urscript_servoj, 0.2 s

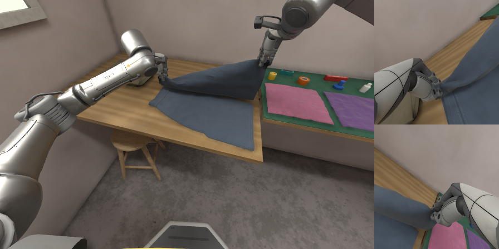R joints 83 68 -51 101 -119 89 -119, 671 -247 996, 15 -3 -99, 96 -23 16, 0, tips 17 41 134, 26 54 136, 6 54 136, -11 51 132. L joints 62 44 -46 102 43 -75 48, 762 148 872, 15 -4 -99, -96 23 -16, 1, tips 17 -39 135, 26 -56 136, 7 -56 137, -11 -52 132. Torso joints 530. Base. Head 3 48. Camera 133 4 1227, 67 3 -74, 5 -100 0
servoj([1.4415, 1.1786, -0.8946, 1.7576, -2.0722, 1.5460, -2.0808]) # right
rq_move(255) # right
set_thumb([0.017, 0.041, 0.134]) # right
set_index([0.026, 0.054, 0.136]) # right
set_middle([0.006, 0.054, 0.136]) # right
set_ring([-0.011, 0.051, 0.132]) # right
servoj([1.0739, 0.7744, -0.8025, 1.7734, 0.7529, -1.3150, 0.8342]) # left
rq_move(254) # left
set_thumb([0.017, -0.039, 0.135]) # left
set_index([0.026, -0.056, 0.136]) # left
set_middle([0.007, -0.056, 0.137]) # left
set_ring([-0.011, -0.052, 0.132]) # left
set_torso([0.530])
set_base([0.000, 0.000, 0.0000])
set_head([0.0493, 0.8297])

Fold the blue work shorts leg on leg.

servoj([1.4393, 1.1752, -0.8960, 1.7482, -2.0732, 1.5409, -2.0860]) # right
set_thumb([0.023, 0.085, 0.109]) # right
set_index([0.018, 0.027, 0.121]) # right
set_middle([0.005, 0.040, 0.128]) # right
servoj([1.0763, 0.7699, -0.8055, 1.7614, 0.7545, -1.3117, 0.8293]) # left
rq_move(255) # left
set_thumb([0.024, -0.086, 0.108]) # left
set_index([0.018, -0.027, 0.121]) # left
set_middle([0.005, -0.040, 0.127]) # left
set_ring([-0.011, -0.051, 0.132]) # left
set_base([-0.031, 0.008, -0.0003])
